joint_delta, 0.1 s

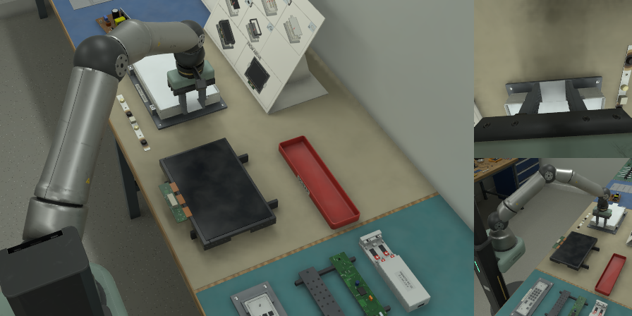R joints 40 49 -10 74 9 58 -52, 476 -459 51, 0 0 -100, 0 100 0, 39. Torso joints 426. Base. Camera -701 -29 1220, 61 -29 -74, -43 -90 0

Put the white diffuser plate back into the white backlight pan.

R502500502502502495497496 B500500500
